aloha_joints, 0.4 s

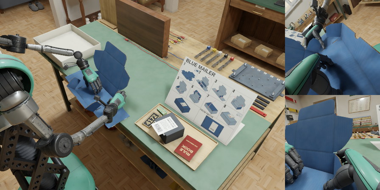R joints 7 26 -28 76 113 -17 -44, 499 -101 851, 23 74 -64, 95 -2 31, 76, tips 12 5 127, 20 96 126, 4 97 125, -12 92 122, -27 90 109. L joints 43 30 -66 71 89 -54 -68, 451 64 837, 0 -1 -100, -2 100 -1, 76, tips 15 -1 124, 21 -92 125, 4 -92 125, -12 -93 121, -27 -94 107. Torso joints 400. Base. Camera -26 -940 1847, 47 53 -71, 74 -67 0
[0.754, 0.517, -1.156, 1.231, 1.549, -0.946, -1.182, 0.80, 0.015, -0.001, 0.124, 0.021, -0.092, 0.125, 0.004, -0.092, 0.125, -0.012, -0.093, 0.121, -0.027, -0.094, 0.107, 0.123, 0.455, -0.492, 1.332, 1.975, -0.302, -0.760, 0.79, 0.012, 0.005, 0.127, 0.020, 0.096, 0.126, 0.004, 0.097, 0.125, -0.012, 0.092, 0.122, -0.027, 0.090, 0.109, 0.400, 0.000, 0.000, 0.000]

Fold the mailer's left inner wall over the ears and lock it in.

[0.751, 0.507, -1.160, 1.206, 1.549, -0.945, -1.195, 0.76, 0.012, -0.006, 0.124, 0.021, -0.093, 0.125, 0.003, -0.095, 0.126, -0.012, -0.093, 0.121, -0.027, -0.094, 0.107, 0.145, 0.527, -0.615, 1.391, 1.926, -0.184, -0.595, 0.91, 0.015, -0.006, 0.125, 0.021, 0.095, 0.126, 0.004, 0.096, 0.125, -0.012, 0.092, 0.122, -0.028, 0.094, 0.107, 0.399, 0.000, 0.000, 0.000]
